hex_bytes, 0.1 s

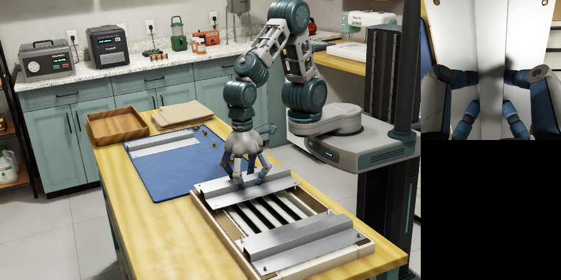R 53 578 1102, 1 100 -1, -40 -1 -92, 53, tips 0 -35 156, 36 0 157, 0 36 157, -35 0 156. Base. Camera 650, -3 37 93, 100 9 0

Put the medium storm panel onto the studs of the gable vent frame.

8047F7834800800800C31800800800800800800800800800800800800800800800
